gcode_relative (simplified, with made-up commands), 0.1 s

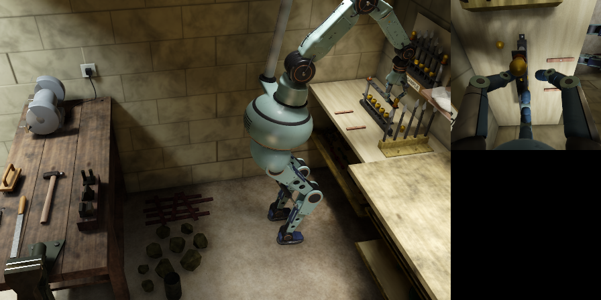R 452 -34 887, 0 0 -100, -84 55 0, 38, tips 0 -27 146, 23 13 146, -24 14 146. Base. Camera -709 -1612 1963, 16 77 -62, 98 -20 0

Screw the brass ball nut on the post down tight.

G91 G1 X-1.5 Y-9.7 Z-0.3 A0.0 B0.0 C0.0 S38.5
